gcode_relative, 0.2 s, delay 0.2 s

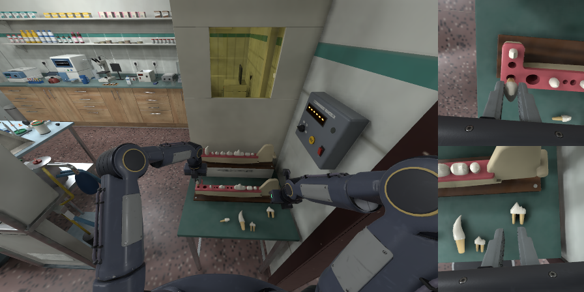R 428 -262 174, 34 0 -94, 0 -100 0, 17. L 569 122 139, 1 0 -100, -4 -100 0, 18. Base. Camera 59 0 789, 78 1 -62, 1 -100 0

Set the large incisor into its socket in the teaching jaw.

T2 G91 G1 X0.0 Y-0.8 Z-13.4 A0.0 B0.0 C0.0 S14.3
